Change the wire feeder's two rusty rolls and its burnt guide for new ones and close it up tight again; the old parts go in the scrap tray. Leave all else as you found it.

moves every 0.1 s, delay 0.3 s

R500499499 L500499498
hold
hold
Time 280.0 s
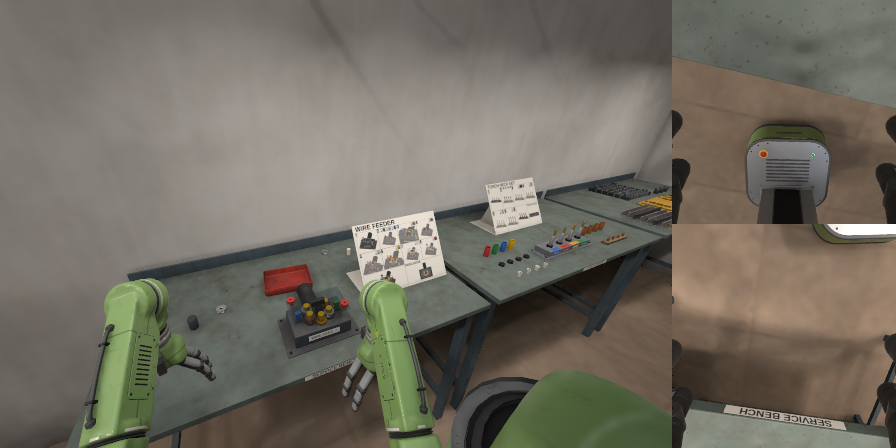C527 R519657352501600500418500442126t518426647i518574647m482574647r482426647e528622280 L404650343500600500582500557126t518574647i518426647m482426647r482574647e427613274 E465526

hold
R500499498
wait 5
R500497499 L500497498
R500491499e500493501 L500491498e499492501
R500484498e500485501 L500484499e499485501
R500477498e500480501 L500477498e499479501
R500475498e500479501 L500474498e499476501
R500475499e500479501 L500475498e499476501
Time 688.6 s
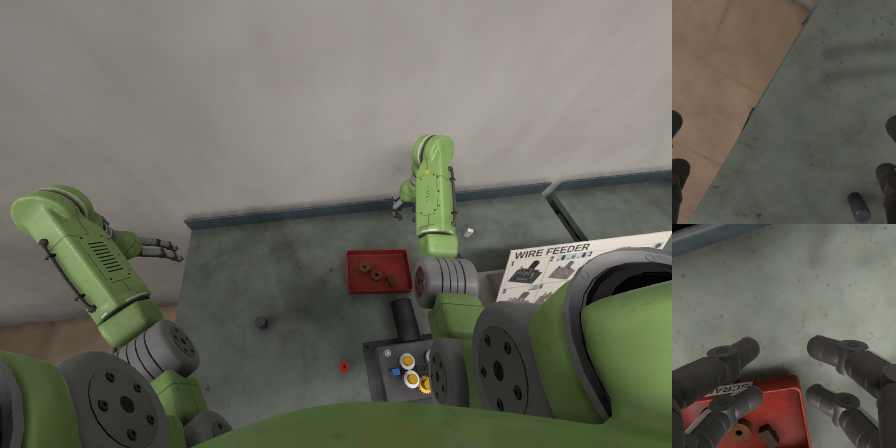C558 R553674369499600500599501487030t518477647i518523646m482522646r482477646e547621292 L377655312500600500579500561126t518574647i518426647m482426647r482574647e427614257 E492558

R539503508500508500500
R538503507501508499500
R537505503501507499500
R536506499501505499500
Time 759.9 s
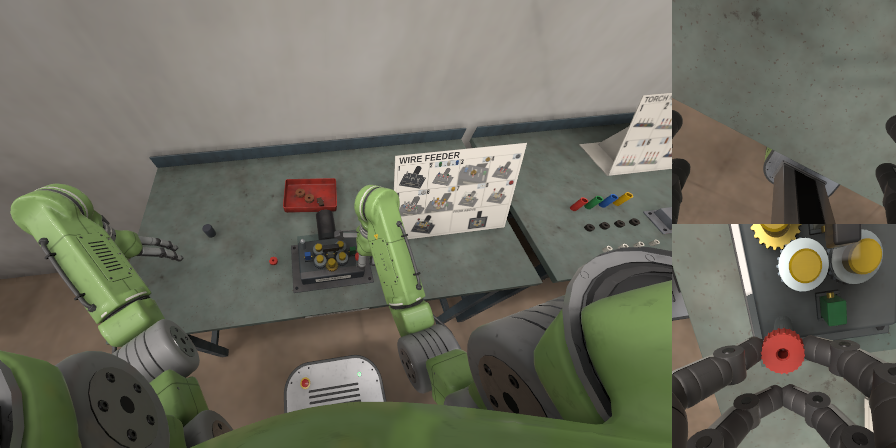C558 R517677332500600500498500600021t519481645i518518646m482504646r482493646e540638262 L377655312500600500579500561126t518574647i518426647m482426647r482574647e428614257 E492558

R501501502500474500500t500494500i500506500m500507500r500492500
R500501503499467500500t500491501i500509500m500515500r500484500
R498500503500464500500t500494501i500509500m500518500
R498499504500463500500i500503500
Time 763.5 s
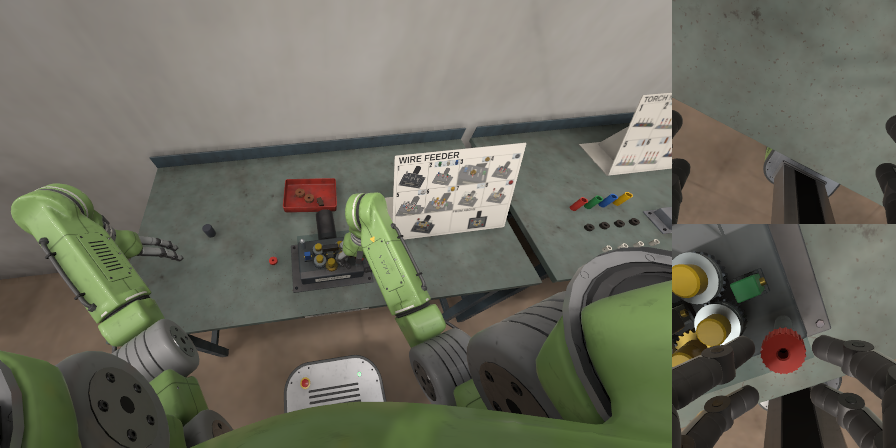C558 R512677328500600501599500488036t519474646i518526646m482526646r482474646e541621257 L377655313500600500579500561126t518574647i518426647m482426647r482574647e427614258 E492558

R505500501500472501500
R504500501500479500500
R502499500500489500500
hold
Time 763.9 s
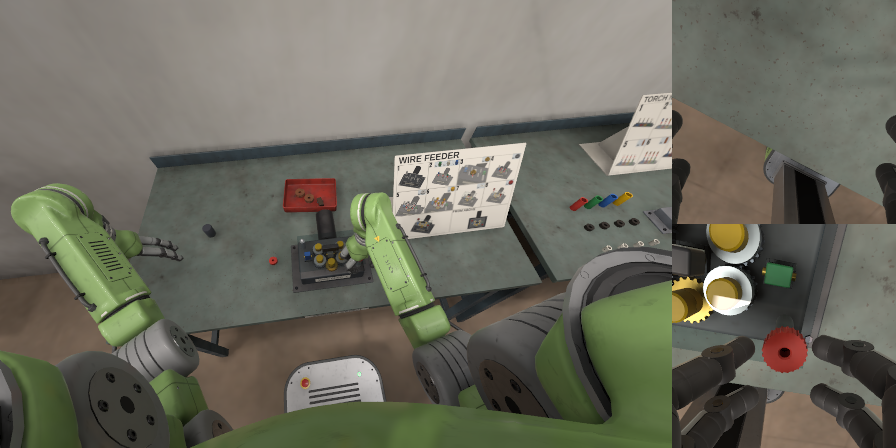C558 R514678328499600500592501540036t519474646i518526646m482526646r482474646e542619256 L377655313500600500579500561126t518574647i518426647m482426647r482574647e427614258 E492558

hold
hold
R502498499t499504500i500496500m500495500r500504500
R502496500
Rt500504500i500496500m500495500
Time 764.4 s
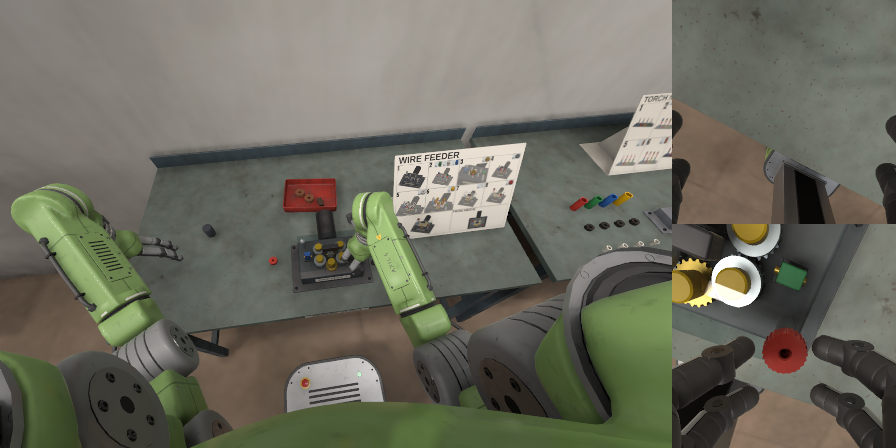C558 R514677329499600500585501552036t519474646i518526646m482526646r482474646e542618256 L377655313500600500579500561126t518574647i518426647m482426647r482574647e427614257 E492558

Rt500504500i500496500m500495500r500504500
R501499499t500504500i500496500m500495500
Rt500504500i500496500m500495500r500504500
Rt500499500i500496500m500495500r500504500
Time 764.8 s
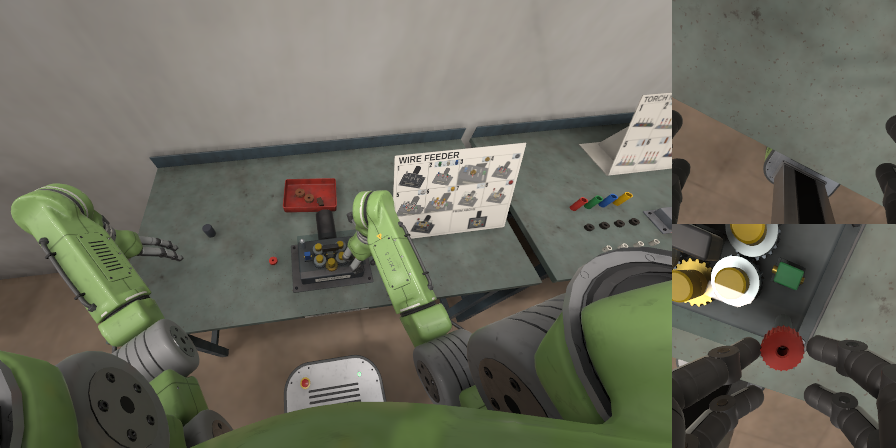C558 R515676329499600500585501552028t518478646i518522646m482521646r482478646e542618256 L377655313500600500579500561126t518574647i518426647m482426647r482574647e427614258 E492558

Ri500501500m500495500
Rm500495500r500504501
Rm500495500r500504501
Rm500495500r500504500
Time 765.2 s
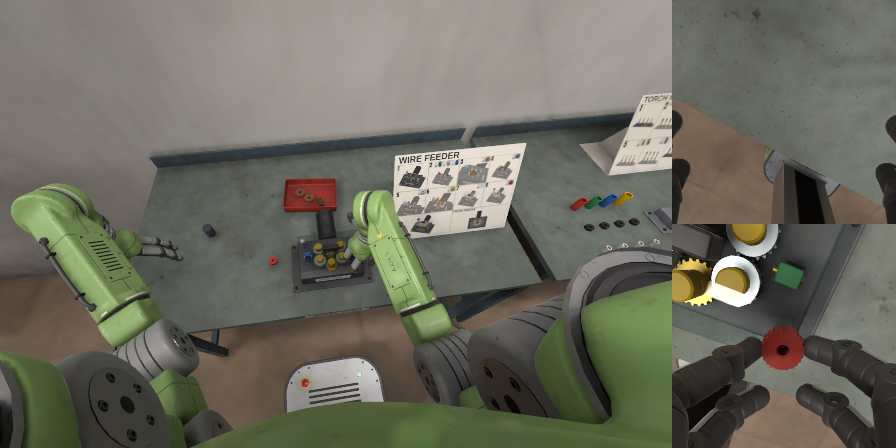C558 R515676329499600500585501552024t518479647i518519647m482515647r482482646e542617256 L377655313500600500579500561126t518574647i518426647m482426647r482574647e427614258 E492558

Rm500495500r500506500
Rm500495500r500506500
Rm500496500r500505500
Rm500497500r500506500
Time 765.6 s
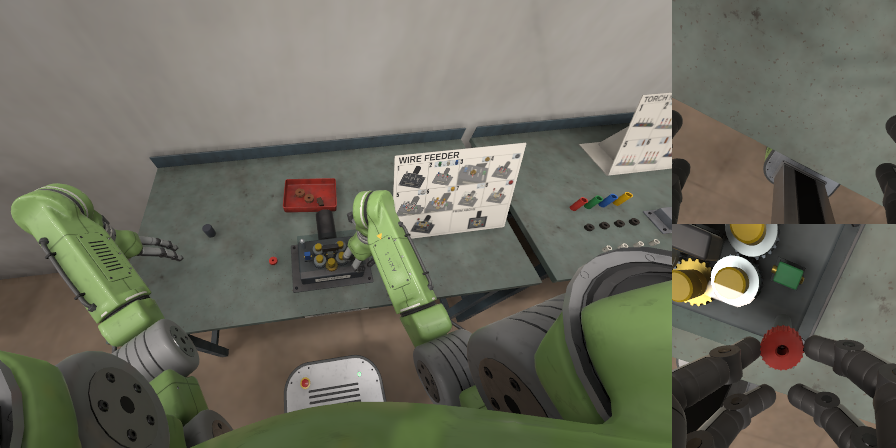C558 R515676329499600500585501552026t518478647i518521646m482509647r482487647e542617256 L377655313500600500579500561126t518574647i518426647m482426647r482574647e427614257 E492558

Rt500507498i500490498m500490496r500510496
Rt500522491i500470487m500472482r500529483
R500500499501502500500t500501500i500499500m500497499r500504499
R499499499501509500500t500514495i500480492m500478488r500523488
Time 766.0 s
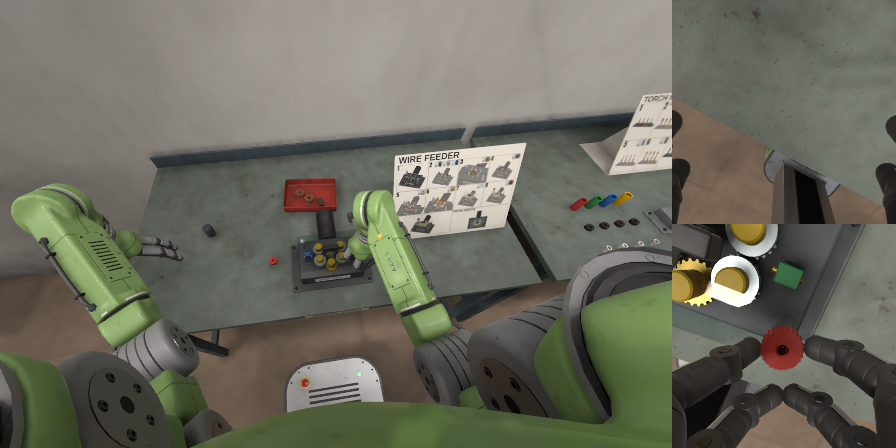C558 R515676329499600500585501552026t518479647i518521646m482506647r482492647e542617256 L377655313500600500579500561126t518574647i518426647m482426647r482574647e427614258 E492558

R498499498500518500500t500528486i500463478m500463472r500539472
R497500497500528500500t500535479i500453467m500454459r500547459
R496499498500535500500
R495499499500537500500t500535479m500454459
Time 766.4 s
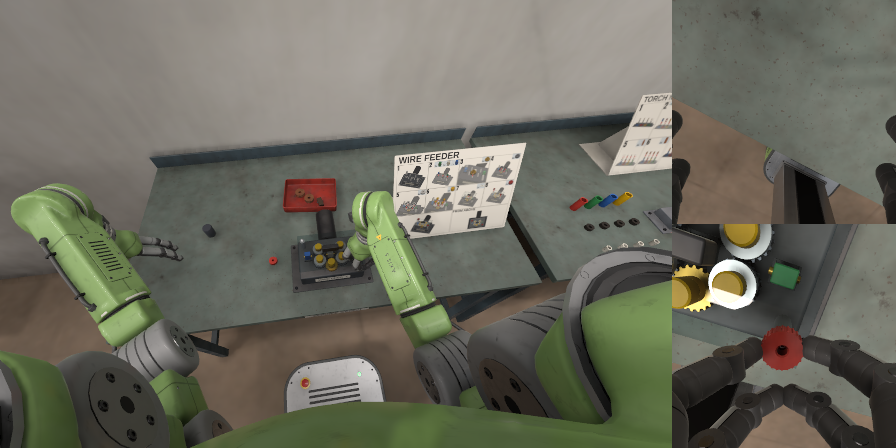C558 R514676329499600501590500544021t518481646i518518646m482504646r482494647e542618256 L377655313500600500579500561126t518574647i518426647m482426647r482574647e427614258 E492558

R496499500500536500500
R496499500500536500500t501534480i500453467
R496499501500537500500
R496499502500537500500
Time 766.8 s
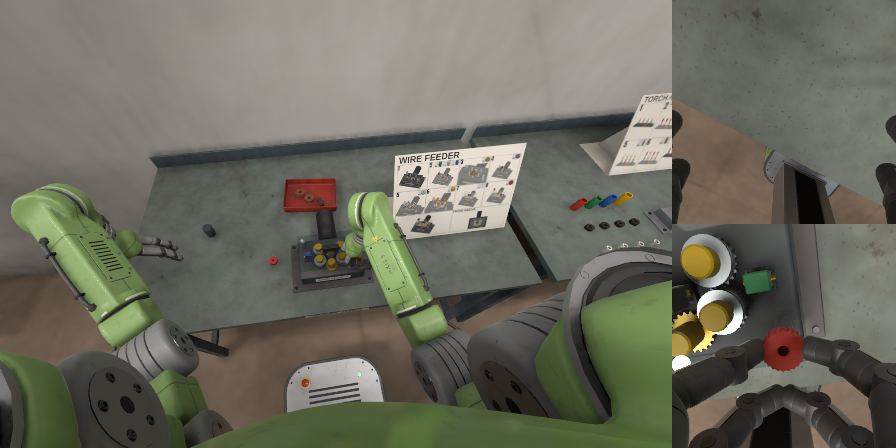C558 R512677328500600501600500494019t518483645i518517646m482504646r482495646e542620257 L377655313500600500579500561126t518574647i518426647m482426647r482574647e427614257 E492558

R497499503501537500500
R497499503501536500500
R498499504500536500500
R499499505500537500500
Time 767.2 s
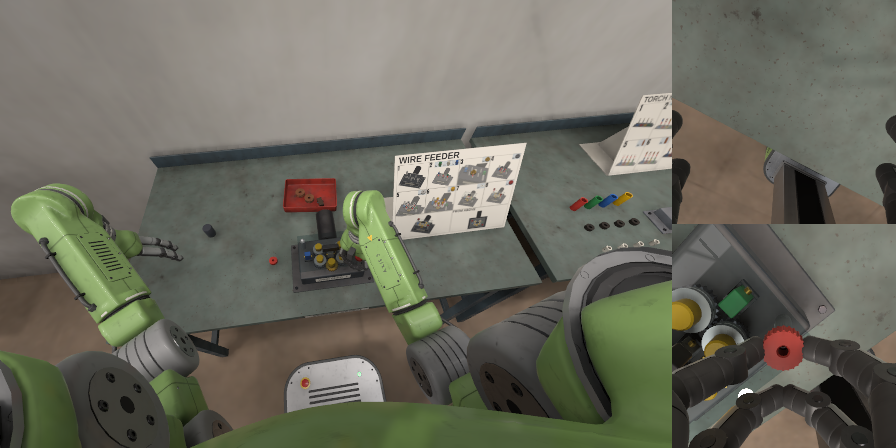C558 R510677329500600500582500443019t519483645i518517646m482504646r482495646e541623259 L377655313500600500579500561126t518574647i518426647m482426647r482574647e427614258 E492558

R499499506500537500500
R499499505501536500500
R500499505501536500500
R502499506500537500500
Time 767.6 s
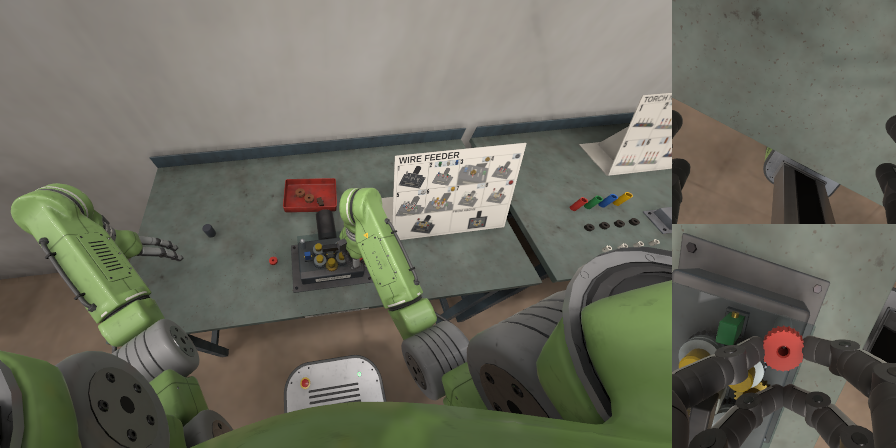C558 R509677331501600500540500408019t519483645i518518646m482504646r482495646e540626261 L377655313500600500579500561126t518574647i518426647m482426647r482574647e427614258 E492558

R503499506500537500500
R503499506500536500500
R504499505500536500500
R505499504501536500500
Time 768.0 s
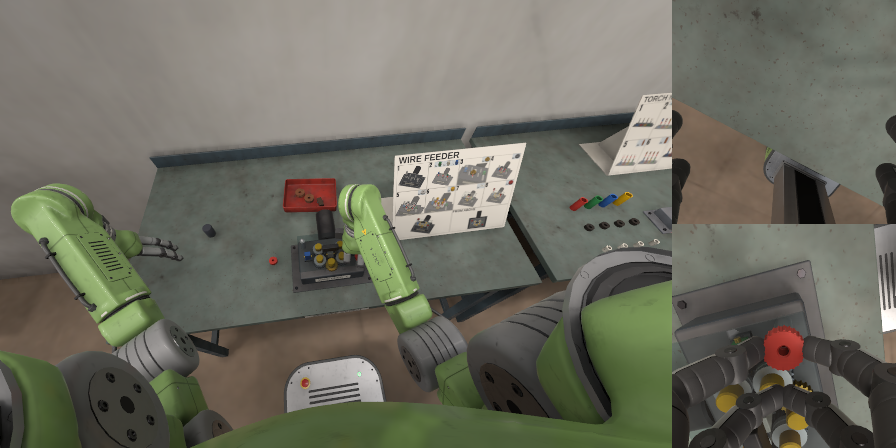C558 R508677333501600500486500401019t519483645i518518646m482504646r482495646e538628264 L377655313500600500579500561126t518574647i518426647m482426647r482574647e427614258 E492558

R505499504501536500500
R506499504500537500500
R507499503500537500500
R507499503500536499500
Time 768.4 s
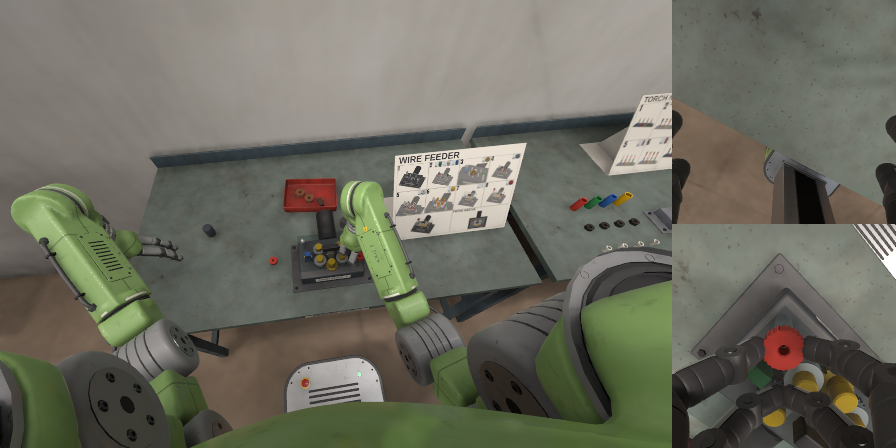C558 R510677335501600500436500423019t519483645i518518646m482504646r482495646e538630265 L377655313500600500579500561126t518574647i518426647m482426647r482574647e427614257 E492558

R507499502500536499500
R507499501500536500500
R508499500500536500500
R508500499500536500500
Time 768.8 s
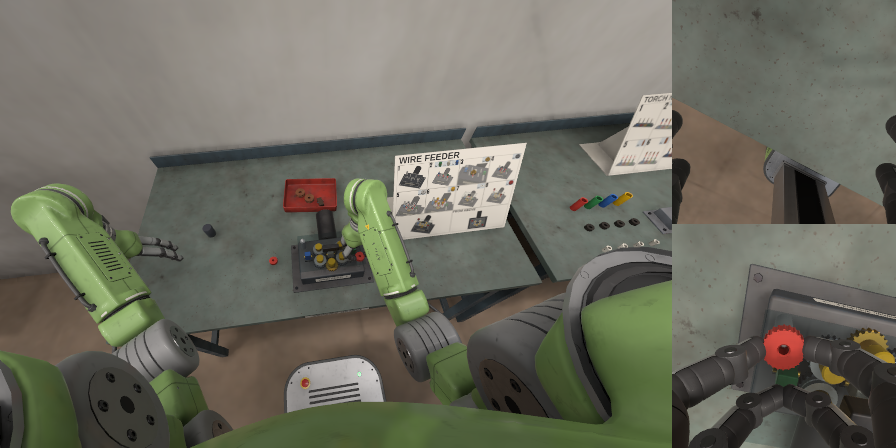C558 R512677337501600499405501468019t519483645i518518646m482504646r482495646e538633267 L377655313500600500579500561126t518574647i518426647m482426647r482574647e428614257 E492558

R507500498500536500500
R507499497500536500500
R507499497500536500500
R506499496500537500500
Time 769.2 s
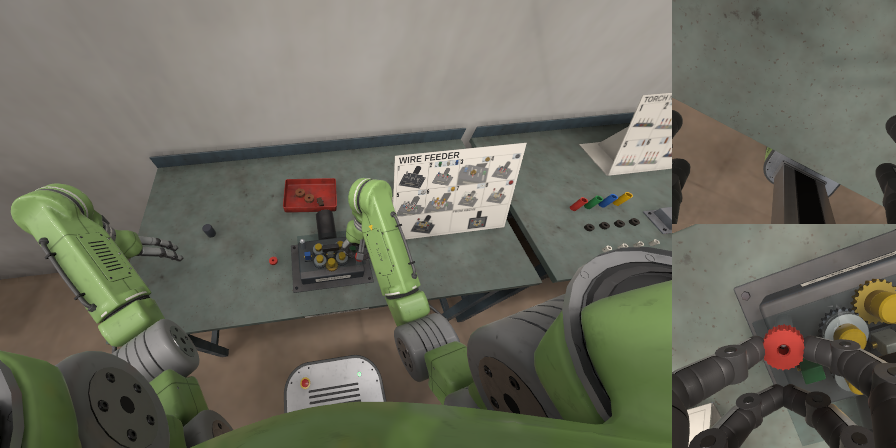C558 R514677337500600499402500522019t519483645i518518646m482504646r482495646e538635267 L377655312500600500579500561126t518574647i518426647m482426647r482574647e427614257 E492558

R505498495500537500500
R504499495500536500500
R503499495500536500500t499533480i501453466e501498497
R502498495500536500500i501453466
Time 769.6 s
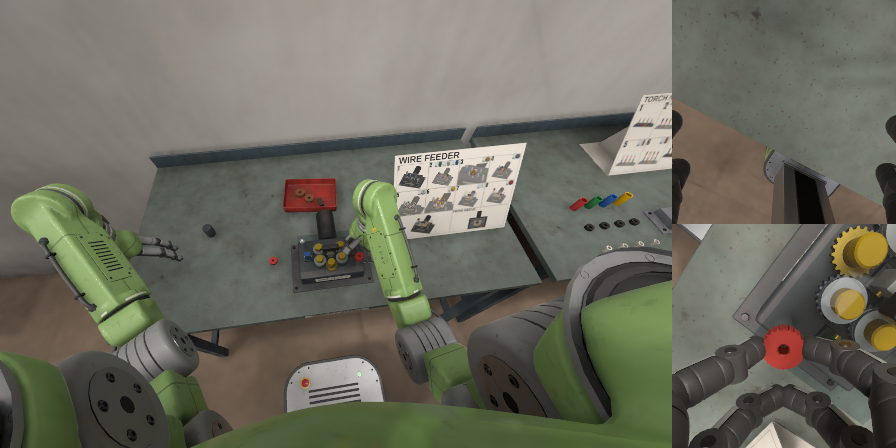C558 R516677335500600499429500570019t519483645i518518646m482504646r482495646e539637266 L377655312500600500579500561126t518574647i518426647m482426647r482574647e427614257 E492558

R502498495500534500500i501453466e501497497
R501499496500527500500i501453466
R500499497500518500500i501453466
R500499499500508501500i501453466
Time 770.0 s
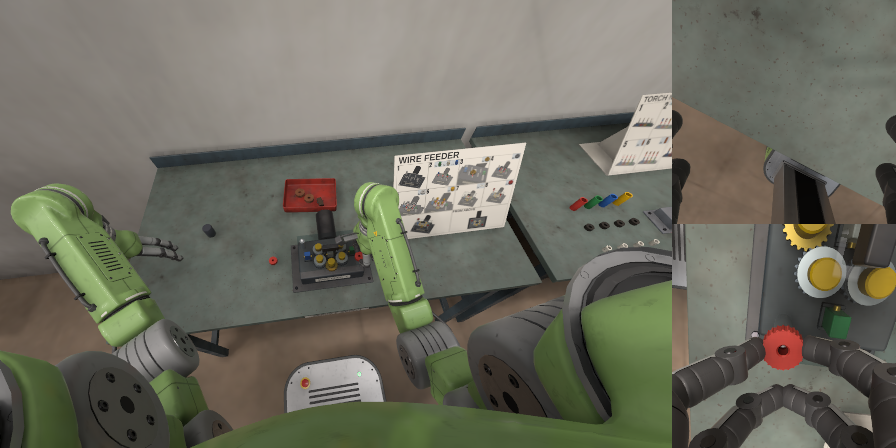C558 R517677333500600500475500597019t518482645i518517646m482504646r482495646e539638264 L377655313500600500579500561126t518574647i518426647m482426647r482574647e427614258 E492558

R501499500500502501500i501453466
Ri501453466
Ri501453466
Ri501453466
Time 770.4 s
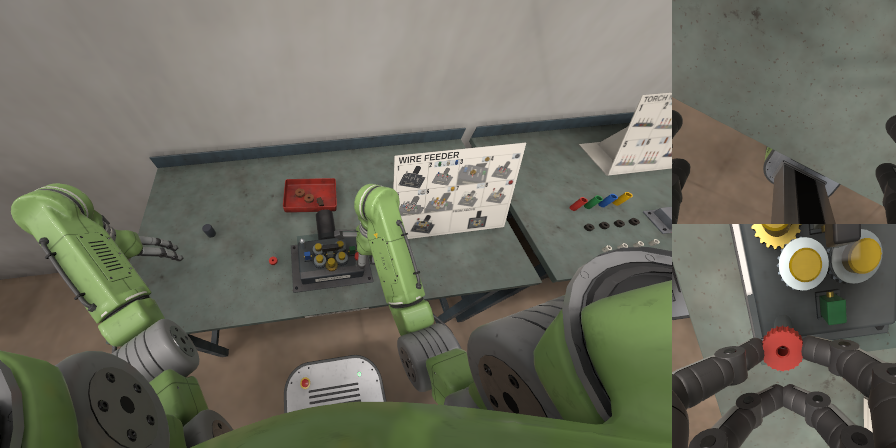C558 R517677333499600499497501600019t518482645i518517645m482504646r482495646e540638263 L377655313500600500579500561126t518574647i518426647m482426647r482574647e427614258 E492558

Ri501453466
Rt500522490i501468483m500468479r500532479
Rt500504499i500494499m500494498r500506498
Rt500499500i500501500m500501500r500499500
R501500499t500499500i500501500
Rt500499499i500502499m500501499r500499499
Rt500499499i500502499m500501499r500499499
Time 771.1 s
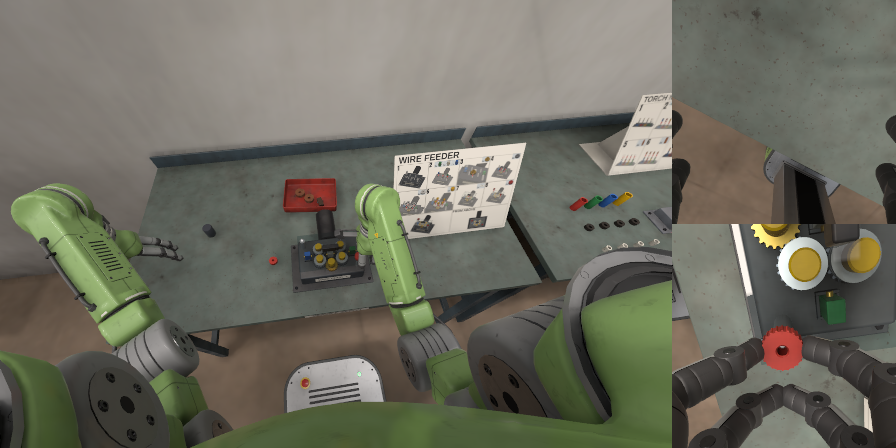C558 R517677333499600500497500600020t518481646i518517646m482504647r482494647e540638263 L377655313500600500579500561126t518574647i518426647m482426647r482574647e427614258 E492558

Rt500493500i500508500m500510500r500491500
Rt500490501i500509501m500517500r500484500
Rt500493501i500506501m500517500r500484500
Rt500498501i500501501
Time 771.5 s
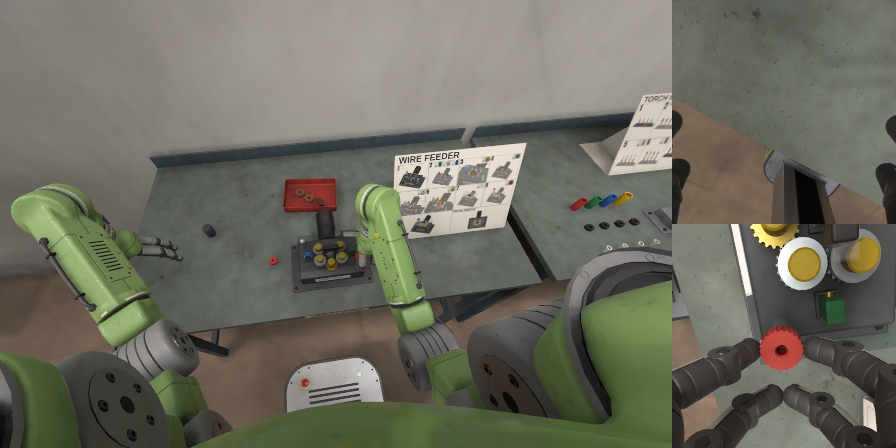C558 R517677332499600500497500600026t518478645i518520645m482507646r482491647e540638263 L377655312500600500579500561126t518574647i518426647m482426647r482574647e427614257 E492558

Rt500502500
R501500499t500504500
R502500499500497500500i500499500
R502500501500490500500
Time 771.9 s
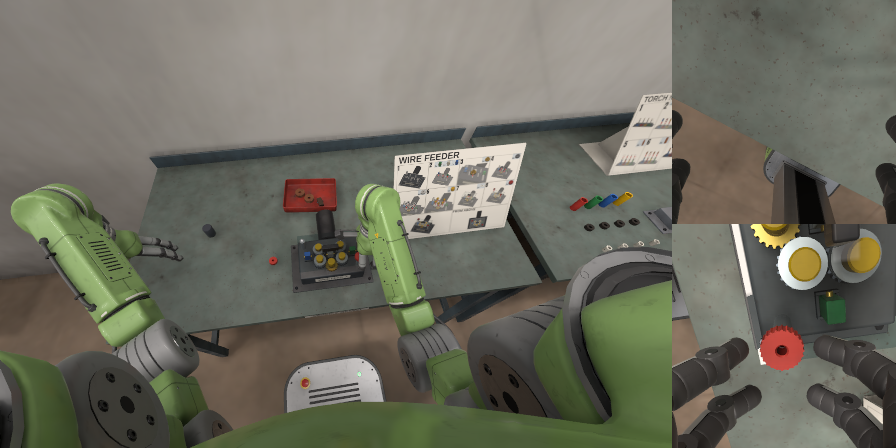C558 R517677332499600500497500600041t518470647i518527647m482524646r482475647e540638263 L377655312500600500579500561126t518574647i518426647m482426647r482574647e427614257 E492558

R501500502500482500500
R500499504500472500500
R499499504500466500500
R498499505500464500500
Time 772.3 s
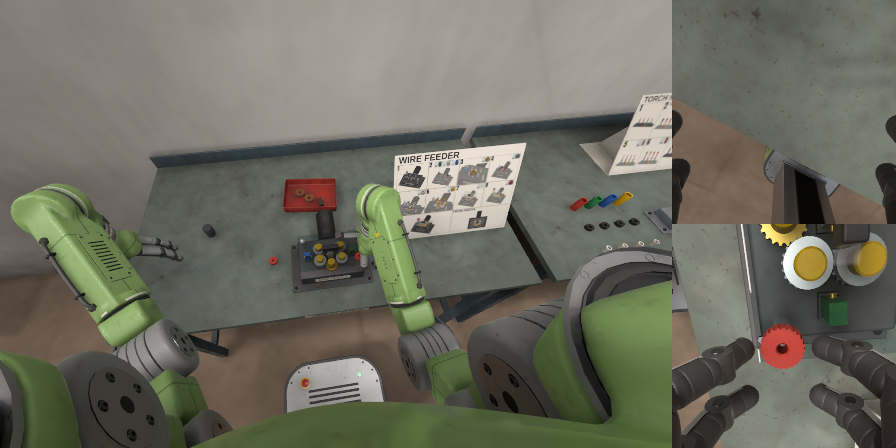C558 R517677333499600499487501599036t518474647i518526647m482525646r482474647e540638263 L377655312500600500579500561126t518574647i518426647m482426647r482574647e427614257 E492558

R498500504500464500500
R497500504500464500500
R496499503500463501500
R496498502501463501500
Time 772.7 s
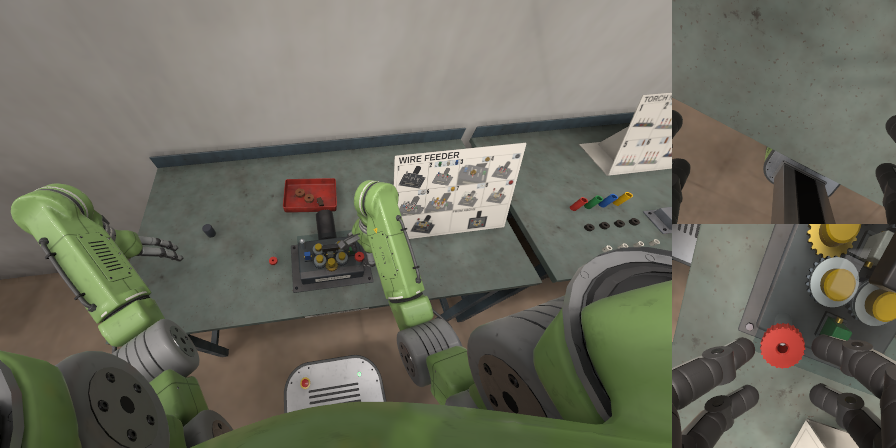C558 R517677335500600499441501580036t518474647i518526647m482525646r482474647e539636265 L377655312500600500579500561126t518574647i518426647m482426647r482574647e427614257 E492558

R495499501501464500500
R495499500500464500500
R495500499500464500500
R495500499500464500500
